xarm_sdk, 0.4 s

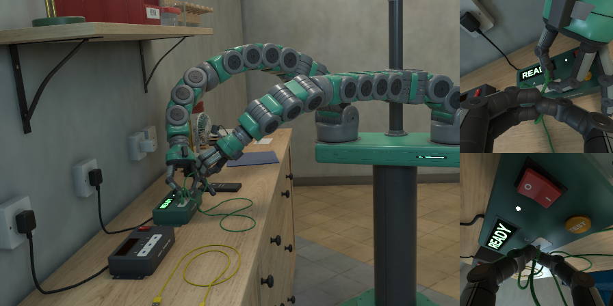R 806 -486 859, 50 32 -80, -75 63 -22, 42, tips 0 -8 143, 12 96 134, -12 6 146. L 806 -429 918, 40 -68 -62, -88 -9 -47, 0, tips 0 8 130, 12 -3 130, -12 -2 132. Camera 1986 240 1279, -88 -42 -22, -42 91 -8
right.set_servo_cartesian([805.6, -486.1, 858.8, -164.9, 33.9, -121.5])
right.set_gripper_position(283)
right.move_thumb(0.0, -7.9, 142.8)
right.move_index(11.5, 96.0, 133.9)
right.move_middle(-11.5, 6.3, 145.5)
left.set_servo_cartesian([806.0, -428.8, 918.1, -142.9, -39.3, -109.9])
left.set_gripper_position(0)
left.move_thumb(0.0, 7.5, 130.1)
left.move_index(11.5, -3.2, 129.8)
left.move_middle(-11.5, -2.5, 131.8)

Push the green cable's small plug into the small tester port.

right.set_servo_cartesian([805.6, -486.1, 857.4, -164.8, 33.8, -121.5])
right.set_gripper_position(182)
right.move_thumb(0.0, -4.4, 141.2)
right.move_index(11.5, 96.0, 133.8)
right.move_middle(-11.5, -1.9, 141.9)
left.set_servo_cartesian([805.9, -428.8, 918.2, -142.8, -39.3, -109.9])
left.move_thumb(0.0, 4.6, 128.1)
left.move_index(11.5, -2.4, 129.3)
left.move_middle(-11.5, 1.6, 129.5)
